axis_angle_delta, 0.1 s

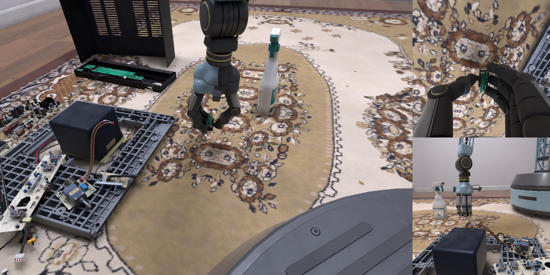R 705 -138 95, 8 7 -99, 53 84 10, 24, tips 0 -23 175, 30 20 177, 0 24 178, -30 20 177. Camera 172 140 523, 70 -34 -63, -46 -89 -3

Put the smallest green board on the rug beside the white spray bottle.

position: 0.2 -5.8 -0.2; rotation: -0.49 0.05 0.87 6.9; gripper: 0.9; thumb: 0.0 0.5 -0.1; index: 0.0 -0.2 0.0; middle: 0.0 -0.5 -0.1; ring: 0.0 -0.1 0.0
